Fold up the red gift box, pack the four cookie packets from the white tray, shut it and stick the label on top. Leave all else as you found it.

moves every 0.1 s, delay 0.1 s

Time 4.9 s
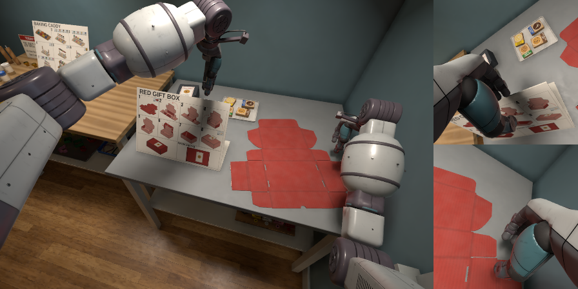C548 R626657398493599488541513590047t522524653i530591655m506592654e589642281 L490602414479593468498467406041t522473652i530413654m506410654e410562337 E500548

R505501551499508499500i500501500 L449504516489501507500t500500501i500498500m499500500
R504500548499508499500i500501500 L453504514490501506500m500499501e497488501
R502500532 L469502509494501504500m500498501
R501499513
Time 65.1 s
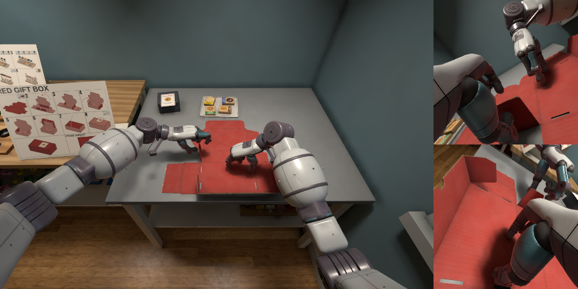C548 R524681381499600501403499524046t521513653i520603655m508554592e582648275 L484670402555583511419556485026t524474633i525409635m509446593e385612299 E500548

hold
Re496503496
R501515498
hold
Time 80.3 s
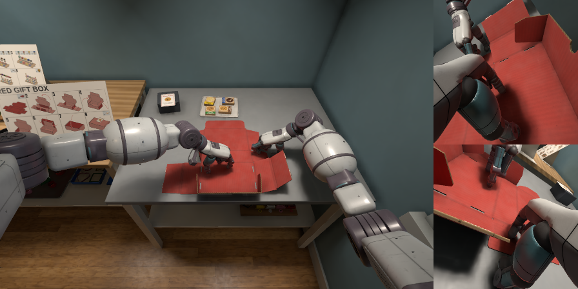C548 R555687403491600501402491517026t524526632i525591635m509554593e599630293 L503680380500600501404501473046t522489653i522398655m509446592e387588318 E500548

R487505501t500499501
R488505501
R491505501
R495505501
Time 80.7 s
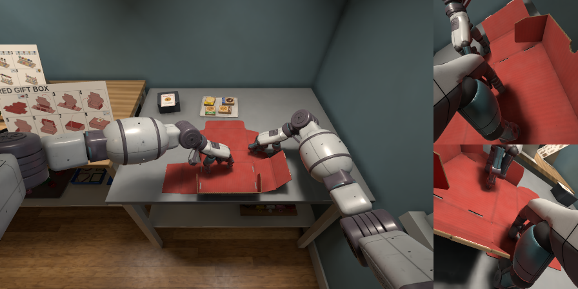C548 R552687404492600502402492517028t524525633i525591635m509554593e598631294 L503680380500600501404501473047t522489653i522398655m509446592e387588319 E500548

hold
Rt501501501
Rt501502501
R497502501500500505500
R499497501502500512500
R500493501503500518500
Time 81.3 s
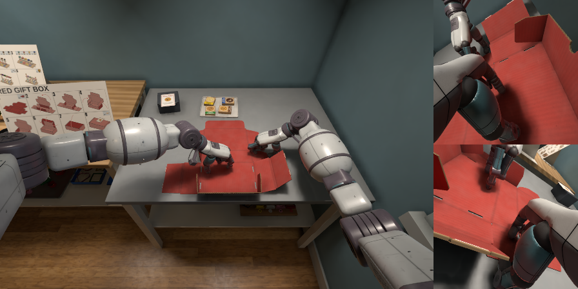C548 R551686403490600502402490516028t523524634i525591635m509554593e598631294 L503680380500600501404501473047t522489653i522398655m509446592e387588319 E500548

R501490501504500521500t502503499
R500488500504500522500t502504498
R499488500504500522500t502505498
R497488500503500521500t502505498
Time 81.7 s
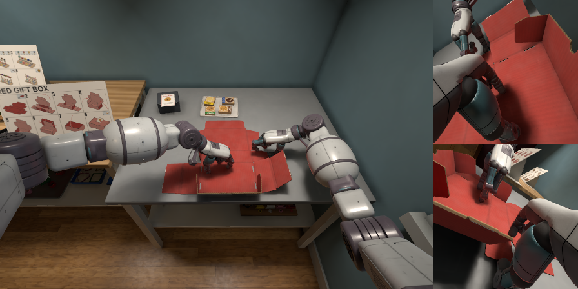C548 R551682403465593506408464515029t524524635i525591635m509554593e597633291 L503680380500600501404501473047t522489653i522398655m509446592e387588318 E500548

R496489500503500521500t502505498
R493489500503500521500
R491490500503500521500
R487492500503500518500
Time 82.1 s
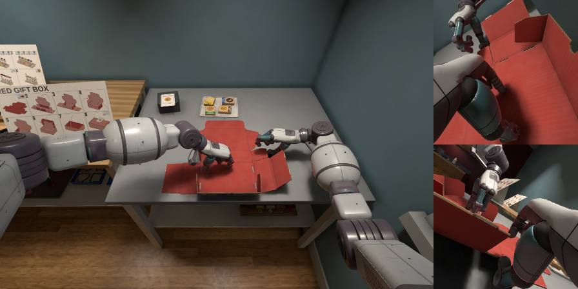C548 R551675403440580510421439513026t524527632i525591635m509554593e594635291 L503680380500600501404501473047t522489653i522398655m509446592e387588318 E500548

R484496500502500512500
R481500500t501500502
R479504501499500500500t501497504
R475505501498500495500t500494505
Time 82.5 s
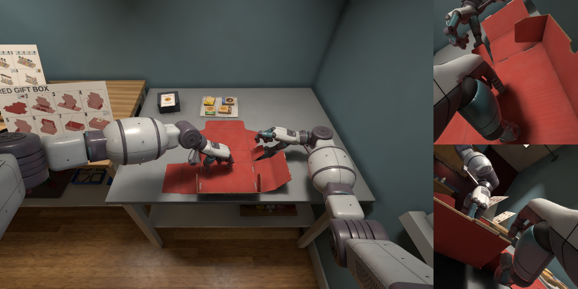C548 R546670403428568513433427511020t525532629i525591635m509554593e589636292 L503680380500600501404501473047t522489653i522398655m509446592e387588319 E500548

R470503503498500492500t500492505
R468495505498501489500t500495502
R466498504498501487500t500497501
R465506502497500486500t499499501
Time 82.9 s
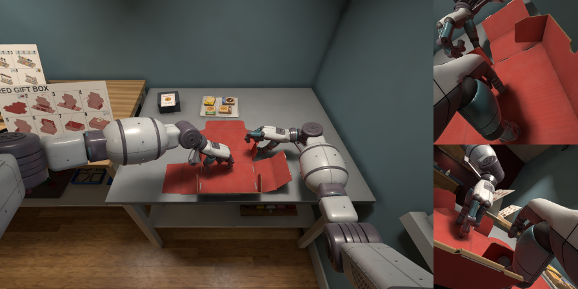C548 R536670403436576511425435512028t525525634i525591635m509554593e587638290 L503680379500600501404501473046t522489653i522398655m509446592e387588318 E500548

R467513502497500486500t499500500
R471519503497500487500
R476523502498500488500t500501499
R483522502499500491500
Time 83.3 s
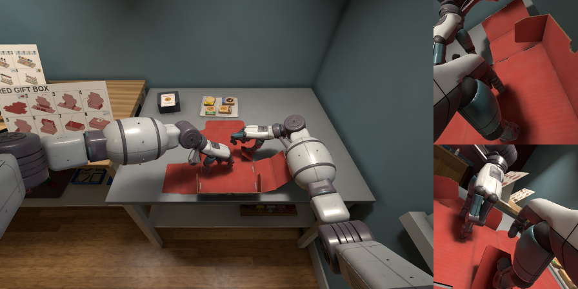C548 R523674403452587508414451514029t524524635i525591635m509554593e584638291 L503680380500600501404501473046t522489653i522398655m509446592e387588318 E500548

R490519501499501495500t500502499
R496514502499501498500
R498508501500500499500
Rt500501499
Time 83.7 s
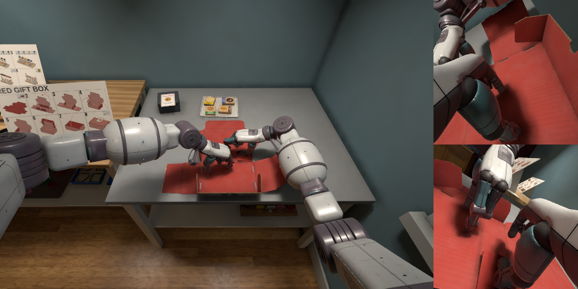C548 R518681403460591507410459515027t524525634i525591635m509554593e581639291 L503680380500600501404501473046t522489653i522398655m509446592e387588318 E500548

hold
R503498502500500503500
R509488501501500506500
R519479501502500511500
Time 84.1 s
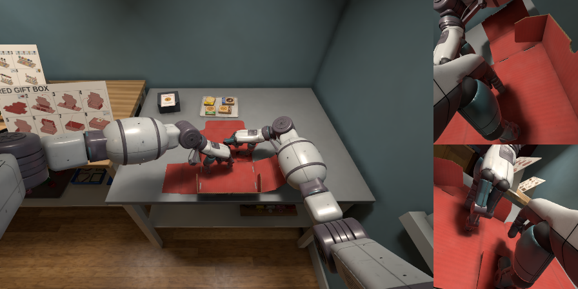C548 R518680403460591507410459515027t524526633i525591635m509554593e581639291 L503680380500600501404501473046t522489653i522398655m509446592e387588318 E500548

R530475501502500515500
R539482501501500513500
R544493501500500506500
R536502502500499497500
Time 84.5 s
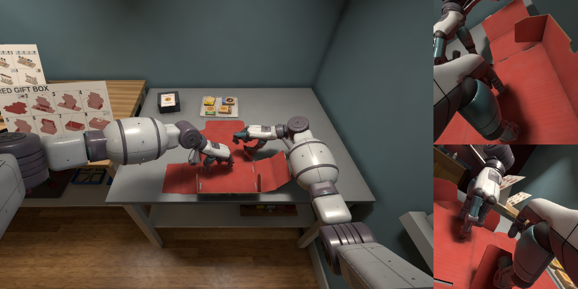C548 R528671403445583510418445514026t524526633i525591635m509554593e586639289 L503680380500600501404501473046t522489653i522398655m509446592e387588318 E500548

R519505504500497489500
R505505504500496485500
R500505504500496483500
R501506503499496482500
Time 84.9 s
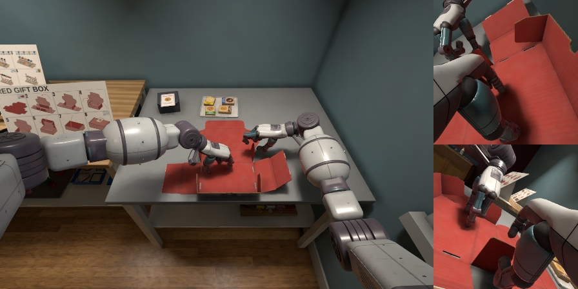C548 R538671404454588509412453510026t524526633i525591635m509554593e591635291 L503680380500600501404501473047t522489653i522398655m509446592e387588318 E500548

R501505504499496483500
R501505504500496483500
R500506503500496483500
R500505503500496483500
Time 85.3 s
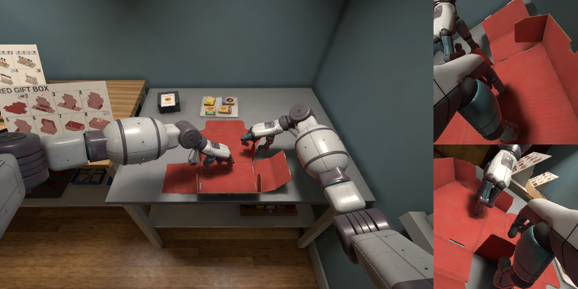C548 R539674404476597507403476505026t524526633i525591635m509554593e594631295 L503680380500600501404501473047t522489653i522398655m509446592e387588318 E500548

R500506503500496483500
R500505503500497486500
hold
hold
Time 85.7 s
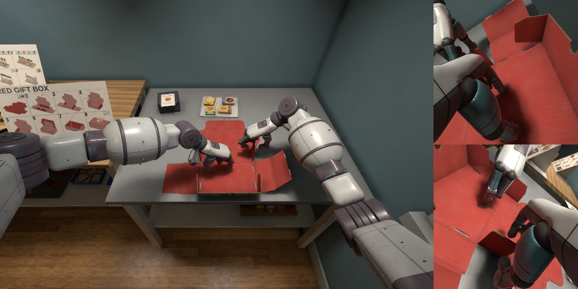C548 R540675405499600507400499500026t524526633i525591635m509554593e595628299 L503680380500600501404501473047t522489653i522398655m509446592e387588318 E500548

hold
R500502502t500503500i500497500
Rt500505500i501495500
hold
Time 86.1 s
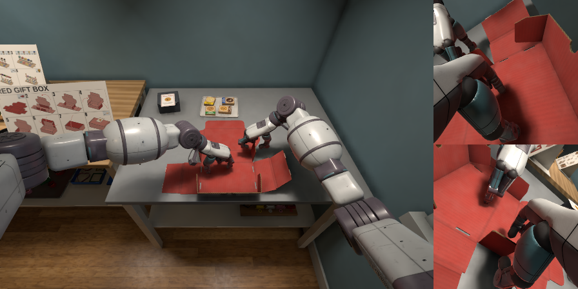C548 R540675405500600507400500500026t524527633i525590635m509554593e595627300 L503680380500600501404501473047t522489653i522398655m509446592e387588318 E500548

Ri501495500
Ri500495500
Rt500501500i500495500
Rt500502500i500495500
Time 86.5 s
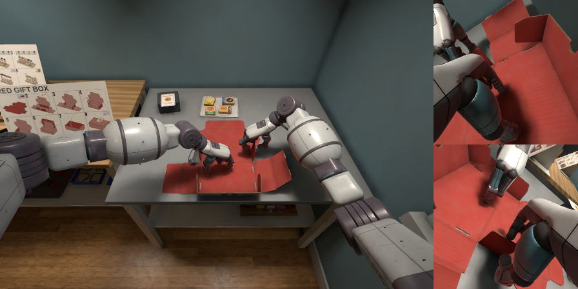C548 R540676405500600507400500500018t524531633i526584635m509554593e595627300 L503680380500600501404501473047t522489653i522398655m509446592e387588318 E500548

Rt500503500i501495500
Rt500504500i501495500
Rt500504500i501495500
Ri500495500
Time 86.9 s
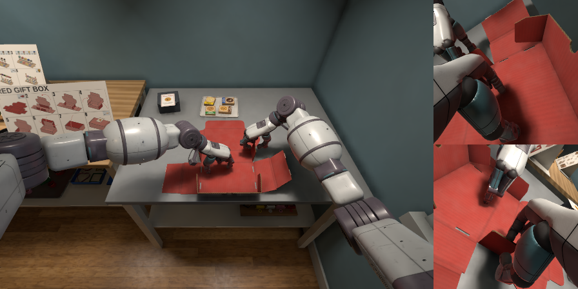C548 R540676405500600507400500500012t524534633i527577635m509554593e595627300 L503680380500600501404501473047t522489653i522398655m509446592e387588318 E500548

Rt500503500i500495500
Rt500503500i500495500
Rt500504500i501495500
Rt500504500i501495500
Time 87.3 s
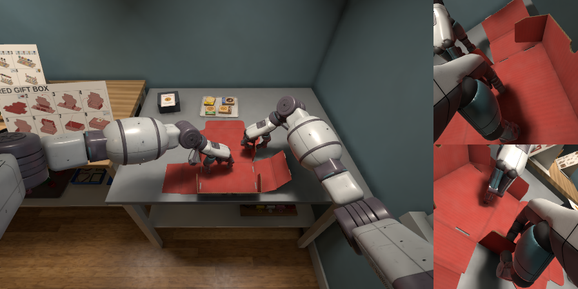C548 R540676405500600507400500500004t524538633i527571635m509554593e595627300 L503680380500600501404501473047t522489653i522398655m509446592e387588318 E500548

Rt500504500i501495500
Rt500504500i500497500
Rt500505500
Rt500501500
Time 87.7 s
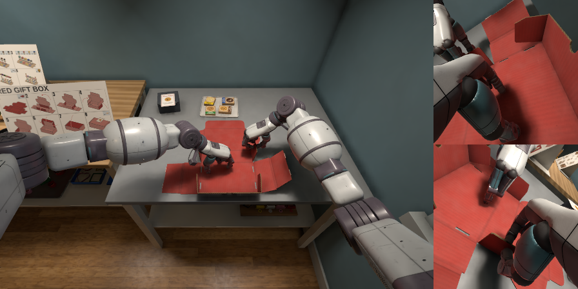C548 R540676405500600507400500500000t524543633i528566635m509554593e595627300 L503680380500600501404501473047t522489653i522398655m509446592e387588318 E500548

Rt501503498i501496498m500500499
Rt501507496i502491495m500499496
Rt501511494i502488493
Rm500500496
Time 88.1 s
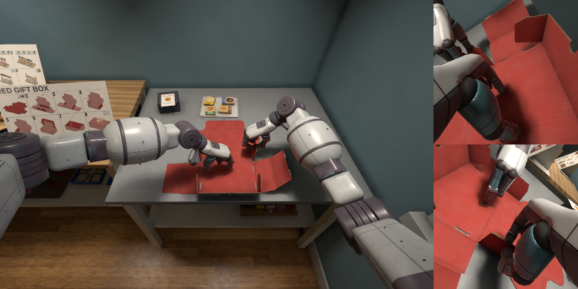C548 R540676405500600507400500500000t525545633i528565635m509554591e595627300 L503680380500600501404501473047t522489653i522398655m509446592e387588318 E500548

Rt501512495i500488493m500500496
Rm500500496
Rm500500496
Ri499487492m500500496
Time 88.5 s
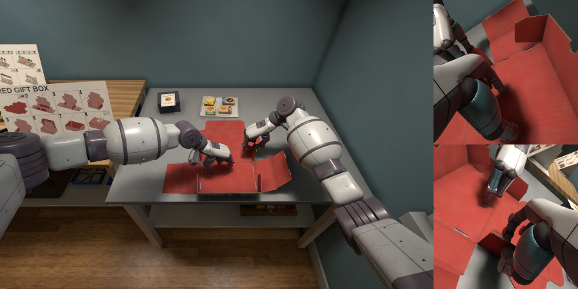C548 R540675405499600507400499500000t524546633i531565636m509554586e595628300 L503680380500600501404501473046t522489653i522398655m509446592e387588318 E500548

hold
R501502503500499499500t503511495m500500496
hold
hold
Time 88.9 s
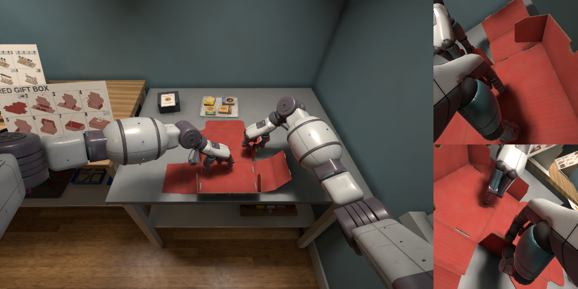C548 R540675405500600507400500500000t523546633i529565636m509554581e595628300 L503680380500600501404501473046t522489653i522398655m509446592e387588318 E500548

Rm500502499
hold
hold
R501499499502500500500 L499515499502500501500
R501496494504500500500 L499515498504500502500
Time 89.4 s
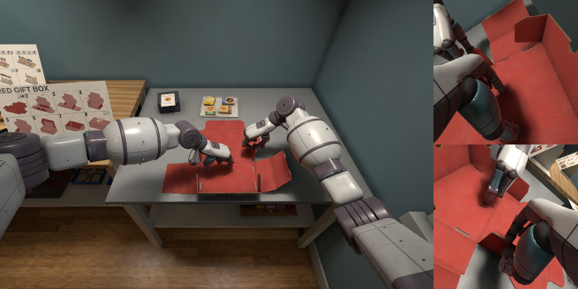C548 R540675405500600507400500499000t524546633i529565636m509556579e595627300 L503680380500600501404501473046t522489653i522398655m509446592e387588318 E500548

R501493488506500499500 L498515497506500502500
R501492483507500499500 L498515497506500502500
R500494478508500500500 L498516498506500502500
R500496475508500500500 L498516498506500502500
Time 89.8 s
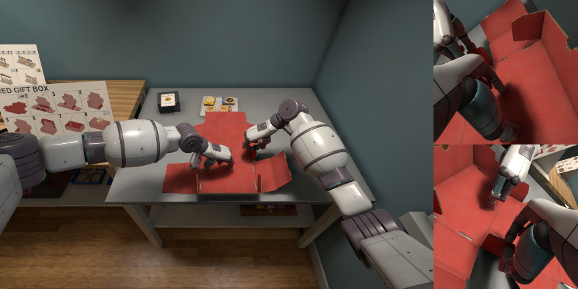C548 R540672400500599517400500499000t524546633i528565636m509556579e599631293 L503680379498600509404501473047t522489653i522398655m509446592e386587318 E500548

R500499473509500500500 L497516499507500502500e499507495
R499503474509499499500 L497516499507500502500e499508495
R500506476508499499500 L497516500507500502500
R499509478507500500500 L497516500506499502500
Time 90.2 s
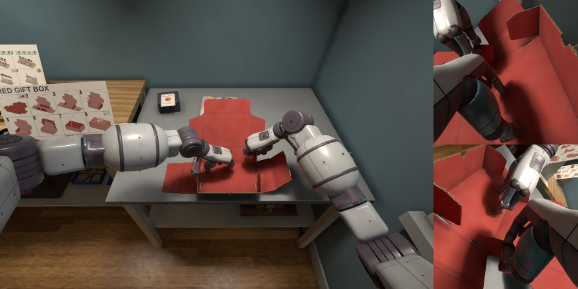C548 R539671391500596530400500499000t524546633i528565636m509556579e605636280 L503680379496598518403500474047t521489653i522398655m509446592e385588317 E500548

R500511482506500500500 L497516500506499502500
R500512485506500500500 L497516501506500502500
R500512488505500500500 L497516502
R499513489504500500500 L497516503502500501500
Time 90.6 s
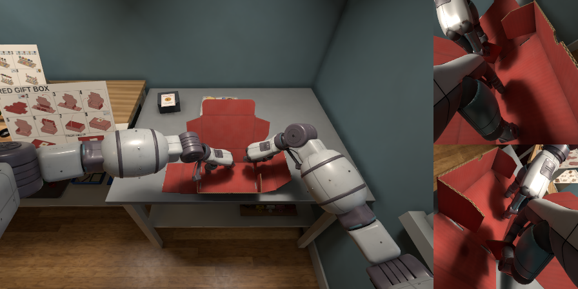C548 R539673384500592538400500499000t525546633i528565636m509556579e609639269 L504680379493596526404500474047t521489653i521398655m509446592e384591315 E500548

R500512492503499499500
R500511494503499499500
R500511496
R500512498501500500500 L496512503
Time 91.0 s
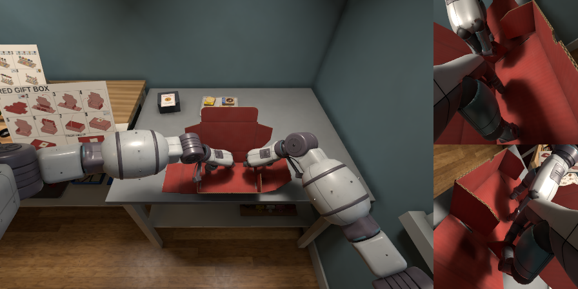C548 R539676381500590543400500499000t525546633i528565636m509556579e610641263 L504680379493596527404500474047t521489653i522398655m509446592e384592314 E500548

R500512500 L496496502499501500500
R500512501 L496477500
L498458499499502499500e488473505
L498450497498502499500m500500501
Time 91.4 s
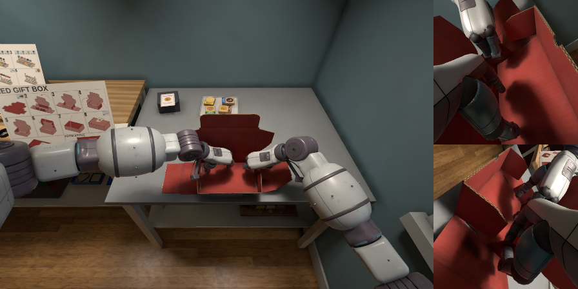C548 R539677379499590544400500499000t525546632i529564635m509556579e611642259 L502674377493596527403500475046t521488654i522396655m509446592e382589313 E500548

L496452494496503499500
L491457493494504498500
L477470493491505495500
L463485492487505491500
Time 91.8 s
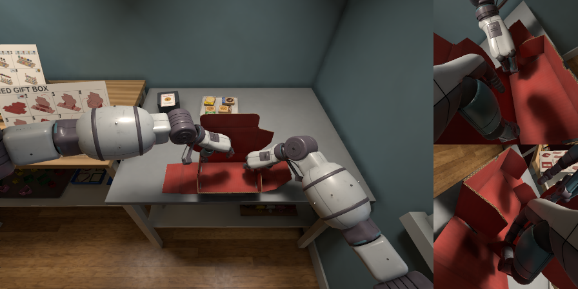C548 R539677380499590544400500499000t525546633i528564635m509556579e610642260 L500655375497597522402502479046t522488654i522396655m509446593e376577315 E500548

L454498492485505489500
L453503493485505488500
L454506493485505488500
L458507493485505489500e483514475
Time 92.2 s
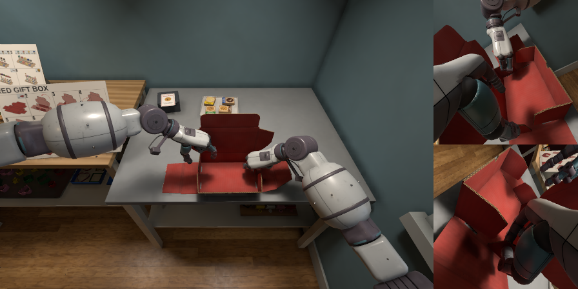C548 R539677380499590544400500499000t525546633i528564635m509556579e611642260 L483653371512599504402513485046t522488654i522396655m509446593e364573305 E500548

L473505495490503493500
L490503498495502497500
hold
L501503500
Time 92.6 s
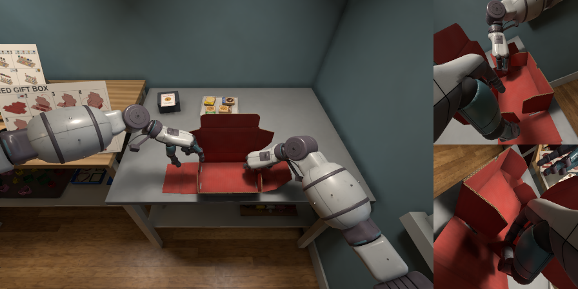C548 R539677380499590544400500499000t525546633i528564635m509556579e611642260 L474654369521598493403520487046t522488654i522396655m509446593e359576298 E500548

hold
hold
hold
L499501499
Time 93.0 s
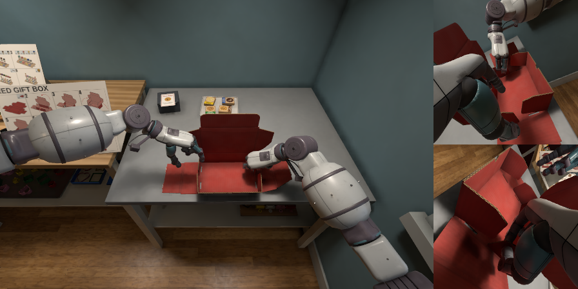C548 R539677380499590544400500499000t525546633i528564635m509556579e611642260 L474654369521598492403520487046t522488654i522396655m509446593e360577298 E500548

hold
hold
hold
Rt501510496i502487492 Li500499499
Lt519491501i501489499m500500507
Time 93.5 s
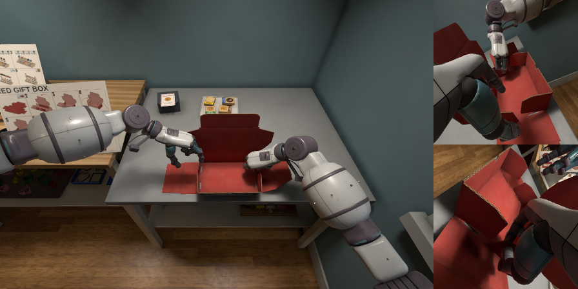C548 R539677380499590544400500499000t525546632i528564635m509556579e611642260 L474654368521598492403520487046t522488654i522396655m509446593e359576298 E500548

Lt553463492i504469494m498486538
Lt566435472i508441476m496433561
Lt545416451i513443469m498380533
Lt501418444i511467478m500383490
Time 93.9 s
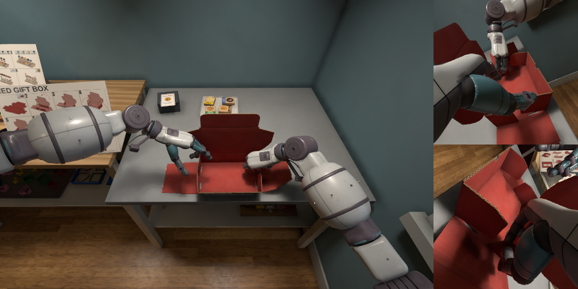C548 R539677380499590544400500499000t525546632i528564635m509556579e611642260 L474654368521598492403520487042t586440638i527348641m505407651e359577298 E500548

Lt482448464i507488489
Lt481476484i503494493
Lt489493498m500494494
L501504500499499499500t494497500m500498498
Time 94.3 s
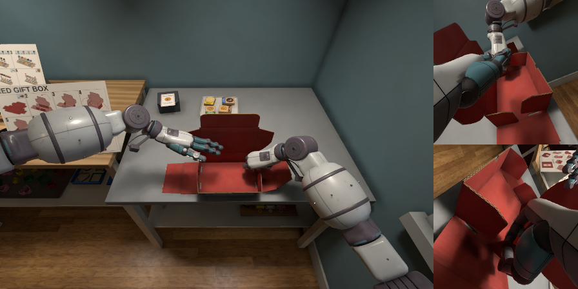C548 R539677380499590544400500499000t525546632i528564635m509556579e611642260 L474654368521598492403520487035t577374592i537325622m506312627e359576298 E500548

L505516495496498495500
L509531489492498490500
L510540486490497487500t499500500
L511541485490497487500e510538487
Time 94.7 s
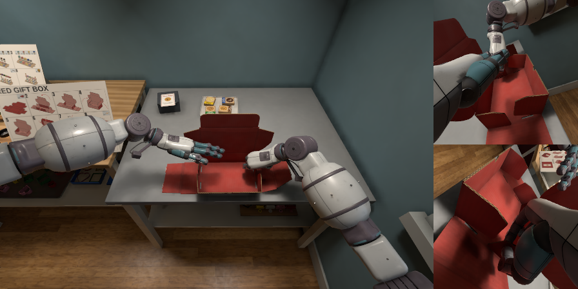C548 R539677380499590544400500499000t525546632i528564635m509556579e610642260 L477662365530594486405527483035t573372592i537323620m506310626e360582296 E500548

L511540486491496487500e512537488
L511539487492497489500
L507536491494498493500
L504529496497499497500
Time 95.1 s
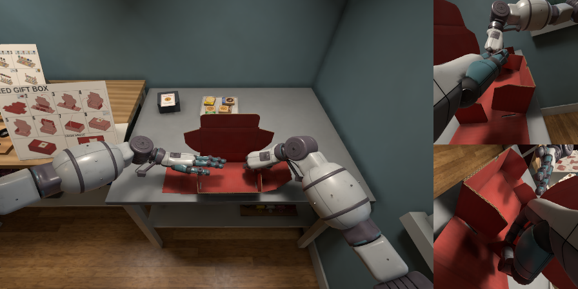C548 R539677380499590544400500499000t525546632i528564635m509556579e611642260 L482677359546586476412540475035t572372592i537323620m506310626e365598291 E500548

L501520502
L500515504
L500510507
L501510508
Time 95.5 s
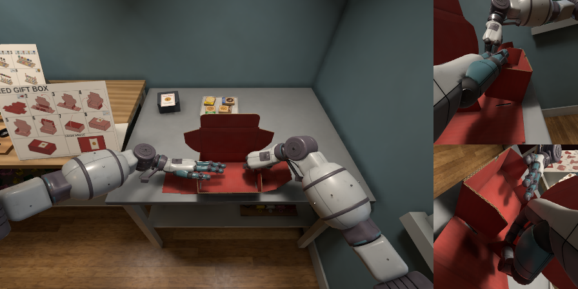C548 R539677380499590544400500499000t525546632i528564635m509556579e611642260 L482684360547585475413541474035t572372592i537323620m506310626e369604290 E500548

L501510509t499499500e508503506
L501512509e509504506
L502512508t500500501e508505505
L502512506501500500500e508506503
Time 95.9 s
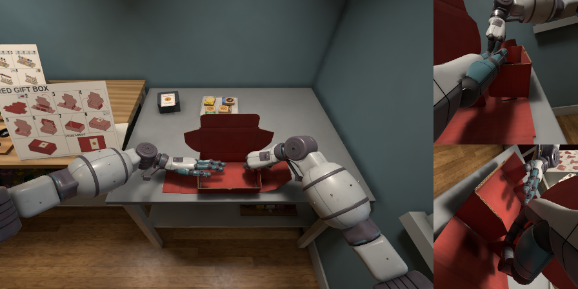C548 R539678380499590544400500499000t525546632i528564635m509556579e611642260 L482687364547584474413541473033t571371591i537323619m506310626e373606293 E500548

L503512503t501502502
L504509501t501502502
L503509499
hold
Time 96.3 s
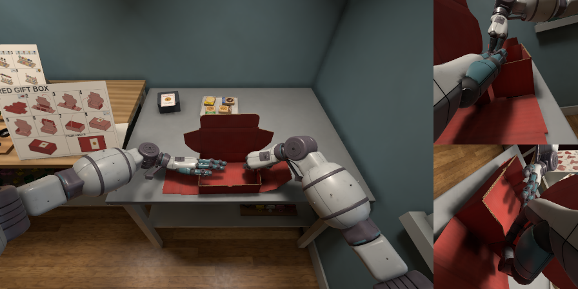C548 R539678380499590544400500499000t525546632i528564635m509556579e611642260 L483689366548584475413542473033t570371590i537323619m506310626e376608295 E500548

Lt502502503
hold
Lt503503503
hold
